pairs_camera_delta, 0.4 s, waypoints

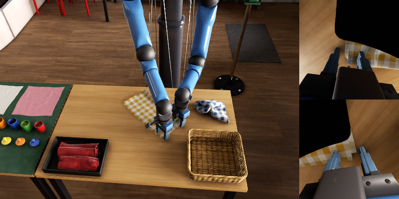R 70 186 1406, 0 66 75, 64 57 -51, 49. L 163 125 1461, 0 66 75, -64 -58 50, 43. Base. Camera 1156, -3 -70 -72

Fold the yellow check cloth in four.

R: position x=+3 y=+4 z=+6 rotation rx=-0.1 ry=+0.0 rz=+0.0 | L: position x=+4 y=+4 z=+9 rotation rx=-0.1 ry=+0.0 rz=+0.0 | base forward=+0 left=+0 turn_left=+0.0
